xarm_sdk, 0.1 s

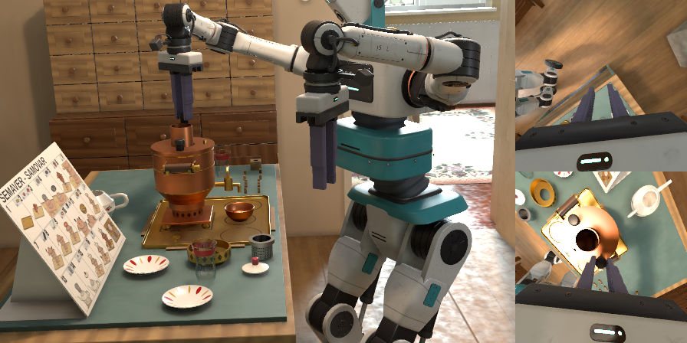R 499 -248 296, 0 0 -100, 25 -97 0, 25. L 530 433 286, 0 0 -100, 87 50 0, 31. Base. Camera 1266 1472 675, -48 -83 -28, -86 51 -4
right.set_servo_cartesian([498.7, -247.6, 296.3, -179.9, -0.1, 14.6])
right.set_gripper_position(167)
left.set_servo_cartesian([530.0, 433.2, 285.7, 179.7, 0.0, 119.8])
left.set_gripper_position(208)
base.move(0.0, 0.0, 0.0)

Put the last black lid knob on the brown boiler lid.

right.set_servo_cartesian([499.0, -248.6, 283.3, -179.9, -0.1, 14.6])
right.set_gripper_position(109)
